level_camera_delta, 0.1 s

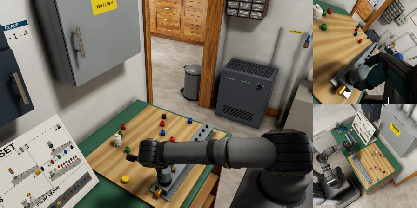R 15 650 544, 0 100 -1, 48 1 88, 48, tips 13 9 105, 17 70 105, 3 69 106. Base. Camera 1579, -1 57 82, 100 2 0

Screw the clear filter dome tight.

R500499499501436500499t500500500i500501500m500501500 B500500500
